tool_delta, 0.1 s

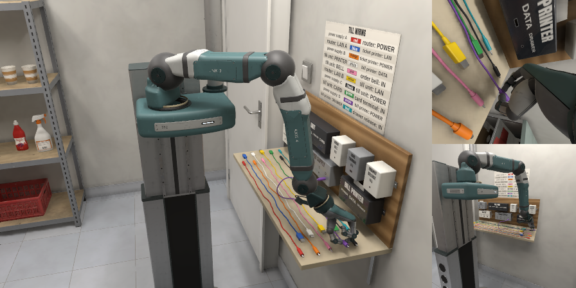R 374 755 874, 8 89 -45, 98 1 18, 1, tips 18 34 106, 19 56 108, 7 45 63. Base. Camera 1664, -1 41 91, 100 3 0

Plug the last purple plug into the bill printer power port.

R487501456502497490499t501508496i501493496m500500500
